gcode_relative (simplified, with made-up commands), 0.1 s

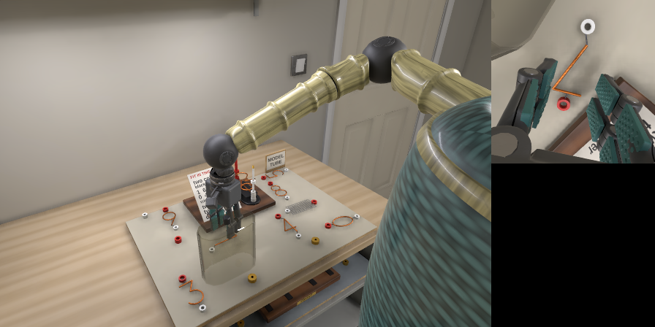R 583 217 59, 0 0 -100, 84 54 0, 47. Base. Camera -105 398 648, 82 -29 -49, -34 -94 -2

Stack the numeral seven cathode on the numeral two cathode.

G91 G1 X-1.3 Y0.0 Z-5.2
